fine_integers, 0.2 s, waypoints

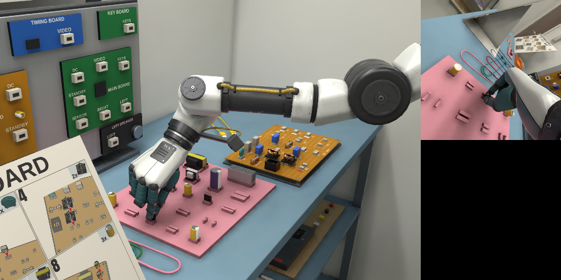R 657 -84 32, 23 2 -97, 35 93 9, 0, tips 15 36 125, 17 51 125, 7 44 68, -10 40 60, -20 39 54. Base. Camera 420 589 489, 17 -90 -40, -98 -20 3
65725,-8408,3167,5281,28705,826,0,1546,3620,12470,1682,5087,12533,656,4355,6762,-964,4001,6002,-2045,3901,5413,0,0,0

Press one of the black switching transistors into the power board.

64190,-10650,7731,6719,28387,679,0,1683,5027,12024,1863,4047,12046,656,4354,6503,-962,4098,5664,-2017,3897,5350,42,32,-4
